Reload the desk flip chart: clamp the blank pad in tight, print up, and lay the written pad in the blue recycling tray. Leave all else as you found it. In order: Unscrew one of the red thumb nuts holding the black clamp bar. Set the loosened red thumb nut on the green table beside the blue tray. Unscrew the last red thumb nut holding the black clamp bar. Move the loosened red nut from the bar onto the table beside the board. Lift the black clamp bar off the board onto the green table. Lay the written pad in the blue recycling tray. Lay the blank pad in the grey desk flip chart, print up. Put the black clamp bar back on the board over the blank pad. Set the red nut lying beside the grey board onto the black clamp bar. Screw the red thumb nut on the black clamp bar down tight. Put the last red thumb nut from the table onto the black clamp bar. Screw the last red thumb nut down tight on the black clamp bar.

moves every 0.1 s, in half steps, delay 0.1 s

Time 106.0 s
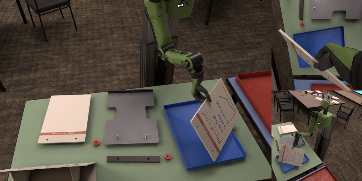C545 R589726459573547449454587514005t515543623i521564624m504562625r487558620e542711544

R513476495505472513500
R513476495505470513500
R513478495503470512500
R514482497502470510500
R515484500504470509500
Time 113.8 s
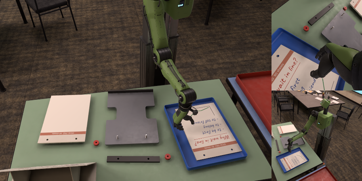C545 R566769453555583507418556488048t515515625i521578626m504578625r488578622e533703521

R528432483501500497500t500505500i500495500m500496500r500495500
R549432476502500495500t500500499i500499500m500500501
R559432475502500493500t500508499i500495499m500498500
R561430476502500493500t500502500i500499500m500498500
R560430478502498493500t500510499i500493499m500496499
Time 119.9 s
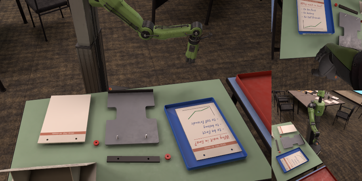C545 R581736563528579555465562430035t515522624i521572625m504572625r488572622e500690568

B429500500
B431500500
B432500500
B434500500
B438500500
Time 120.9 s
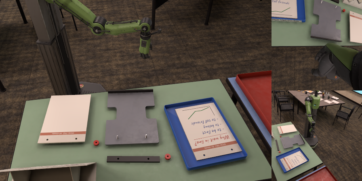C545 R513736576528579555465562430035t515522624i521572625m504572625r488572622e433690581

B462500500
B466500500
B471500500
B477500500
B482500500
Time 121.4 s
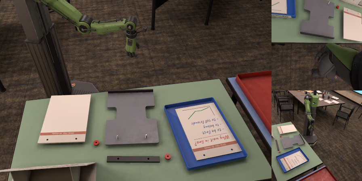C545 R496736579528579555465562430035t515522624i521572625m504572625r488572622e418690583

B488500500
B494500500
B498500498
B500500493
B500500484
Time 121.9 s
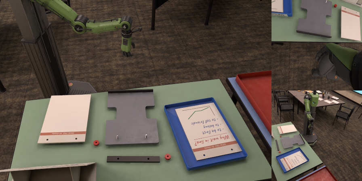C545 R490736580528579555465562430035t515522624i521572625m504572625r488572622e413690584

B500500475
B500500466
R497500499 B500500458
R499500498 B500500451
B500500444
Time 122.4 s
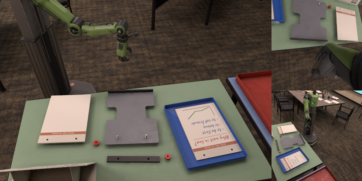C545 R483736564533579552458562434035t515522624i521572625m504572625r488572622e407690577

B500500438
B500500432
R497500499 B500500428
B500500424
B500500421
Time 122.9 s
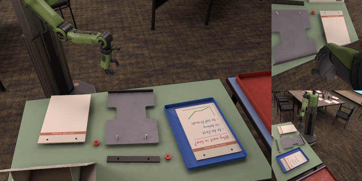C545 R461736532545579543443562446035t515522624i521572625m504572625r488572622e390690563

B500500419
B500500419
B500500419
B500500419
B500500421
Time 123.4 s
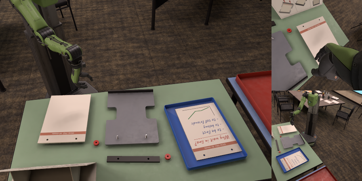C545 R424736501555579527429562466035t515522624i521572625m504572625r488572622e365690552

B500500425
B500500429
B500500433
B500500439
B500500446
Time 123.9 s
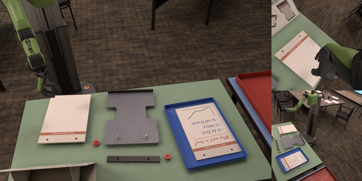C545 R382736483561579511423562487035t515522624i521572625m504572625r488572622e340690548

R502500499 B500500453
B500500461
B500500469
B500500477
B500500485
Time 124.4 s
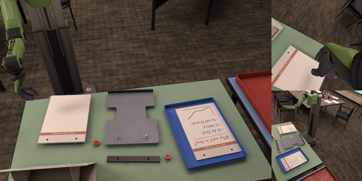C545 R356736478562579500421562500035t515522624i521572625m504572625r488572622e325690550

R503500501
hold
R502500499
hold
hold
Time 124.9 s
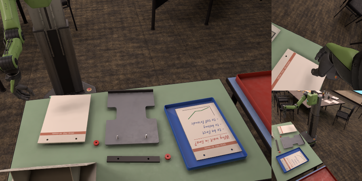C545 R352736478562579499422562502035t515522624i521572625m504572625r488572622e323690550

hold
R500504500
R500514500e500514500
R500528500e500530500
R500542500e500540500
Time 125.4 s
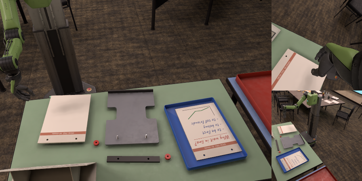C545 R352738478562579499422562502035t515522624i521572625m504572625r488572622e323691550

R500552500e501542502
R500548500e501542502
R500542500e500542500
R502538499e500542500
R500540500e500542500
